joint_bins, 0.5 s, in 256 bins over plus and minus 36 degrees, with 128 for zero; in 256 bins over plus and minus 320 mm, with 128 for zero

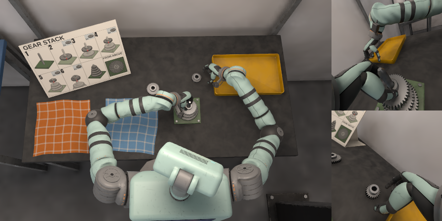R joints 45 44 -27 91 82 -74 42, 578 -173 69, -11 32 -94, 95 31 0, 30, tips 13 10 105, 13 68 105, 6 36 62. L joints 65 31 -60 108 72 -71 70, 429 -78 91, -22 -26 -94, -76 65 0, 17, tips 14 -17 104, 13 -54 106, 6 -38 52. Torso joints 226. Base. Camera 43 64 1399, 27 -3 -96, -3 -100 2

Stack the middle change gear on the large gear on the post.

128 128 128 127 128 128 127 93 128 128 128 128 128 128 128 128 128 125 126 127 124 124 132 124 6 128 128 128 128 128 128 128 128 128 128 128 128 128
